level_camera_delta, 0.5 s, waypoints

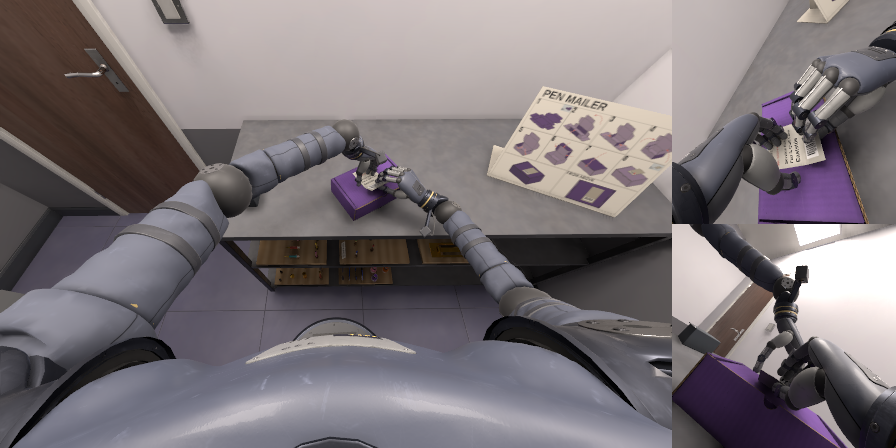R 144 562 473, -73 47 50, -39 -88 26, 11, tips 16 33 124, 19 60 125, 4 59 124, -13 58 121, -27 59 109. L 98 571 508, -2 99 -12, -65 -10 -75, 53, tips 15 -14 125, 21 -84 126, 4 -79 125, -13 -81 122, -27 -82 109. Base. Head -3 60. Camera 1459, 0 87 50, 100 0 0

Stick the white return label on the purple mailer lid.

R502496500500500500514t499490500i503504501m500506501r500507501l499508500 L498511500498499502507t500500500i500499500m500490502r500500500l500499500 B500500500 E500500
